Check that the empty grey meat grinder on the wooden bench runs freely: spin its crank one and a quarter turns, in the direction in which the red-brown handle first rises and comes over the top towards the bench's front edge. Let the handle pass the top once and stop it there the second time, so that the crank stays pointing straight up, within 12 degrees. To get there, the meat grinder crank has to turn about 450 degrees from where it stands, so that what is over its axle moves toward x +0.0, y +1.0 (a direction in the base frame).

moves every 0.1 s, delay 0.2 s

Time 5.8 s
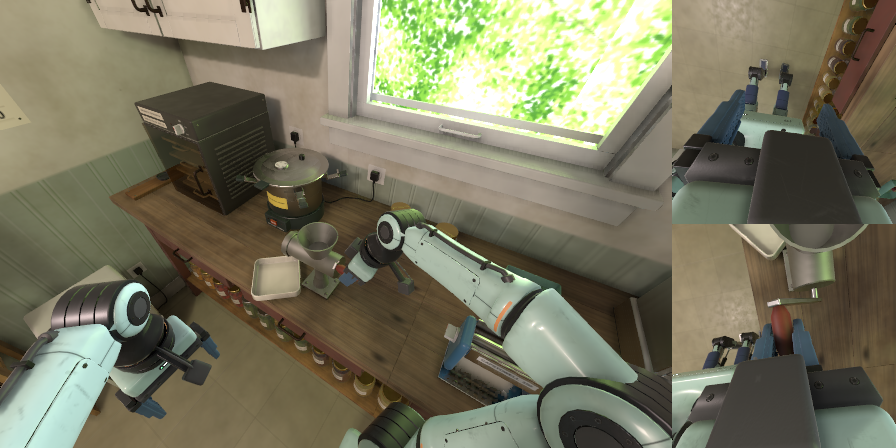C543 R506629343465590524553498585024e560569262 L436626286500600500553500585094e450570213

R491563486
R498565498
R505564508
R512561519
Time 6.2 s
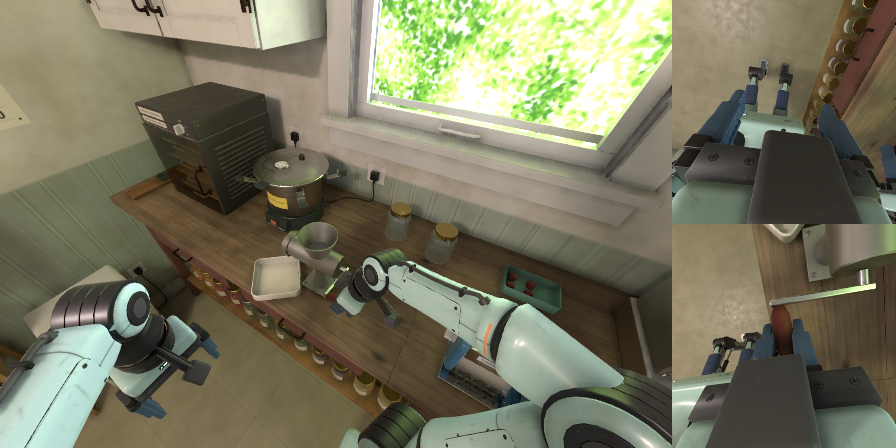C543 R501645334465591523553499585024e560569260 L436626286500600500553500585094e450570213

R518555528
R524547538
R528539545
R532527550
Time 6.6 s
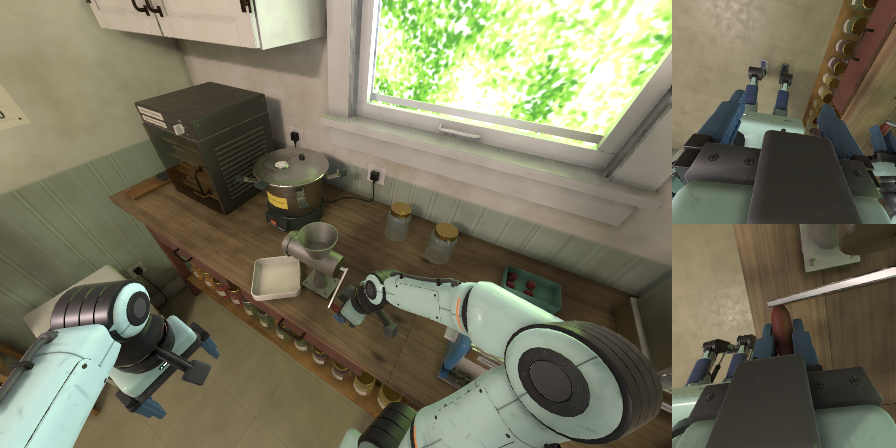C543 R503664337464590523553500585024e557568272 L436626286500600500553500585094e450570213

R535516554
R536503556
R536491556
R535478554
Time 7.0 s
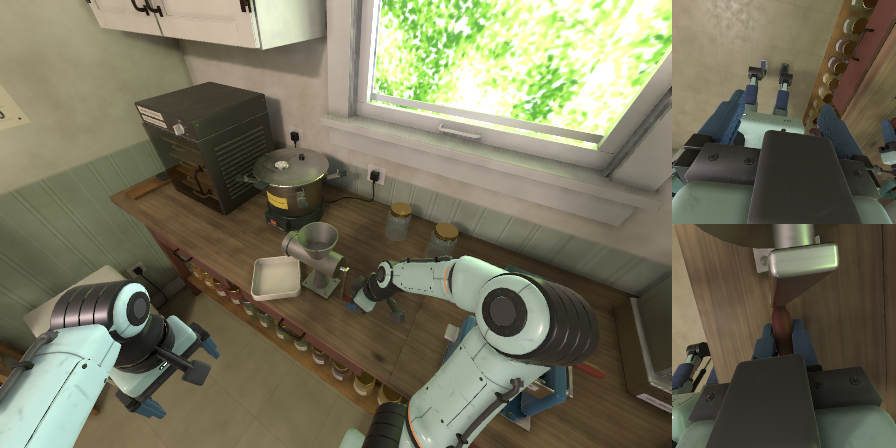C543 R511674351464590522553500585024e556571287 L436626286500600500553500585094e450570212

R532467550
R528457542
R523448535
R516442525
